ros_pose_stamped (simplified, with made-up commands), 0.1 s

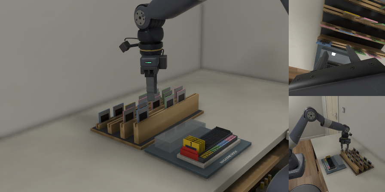R 605 60 144, -1 0 -100, 69 -73 0, 56. Base. Camera -107 641 458, 75 -58 -33, -62 -78 -3
pose: {position: {x: 0.6048, y: 0.0602, z: 0.1445}, orientation: {x: 0.929, y: 0.369, z: -0.003, w: 0.001}}
gripper: {position: 0.0564}
base: {forward: 0.0000, left: 0.0000, turn_left: 0.000}

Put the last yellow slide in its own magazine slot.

pose: {position: {x: 0.6372, y: 0.0602, z: 0.1429}, orientation: {x: 0.957, y: 0.291, z: -0.002, w: 0.000}}
base: {forward: -0.0001, left: 0.0000, turn_left: 0.000}
